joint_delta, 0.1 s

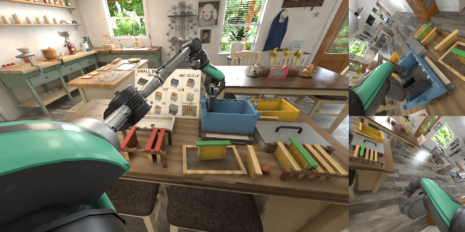R joints 29 76 19 116 81 -104 21, 382 -405 1271, -1 0 -100, 100 0 -1, 28, tips 15 26 124, 24 68 126, 6 68 125, -10 40 66, -21 39 60. L joints 75 43 -38 57 79 -84 -53, 626 358 1149, 14 10 -98, -59 81 0, 16, tips 15 -32 124, 24 -62 125, 7 -63 125, -10 -42 56, -22 -42 51. Torso joints 343. Base. Head 45 32. Camera 81 62 1420, 58 59 -55, 70 -71 -3

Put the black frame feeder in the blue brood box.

R501501500500501500500501t499499500i500499500m500499500r500500500l500500500 L453514494521513541493485t501489497i499507498m500504499r500501501l500500500 B500500500
